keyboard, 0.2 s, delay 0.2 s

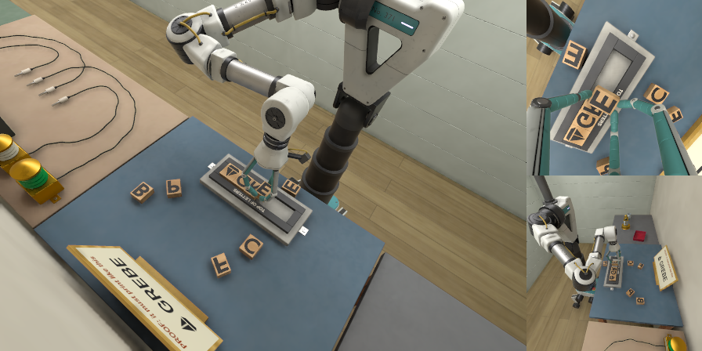R 69 690 422, -7 99 -10, -58 -12 -81, 39, tips 0 -54 199, 10 6 199, -10 6 199. Base. Camera 779, 9 81 57, 99 -11 0

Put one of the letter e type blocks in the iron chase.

> f1 x15
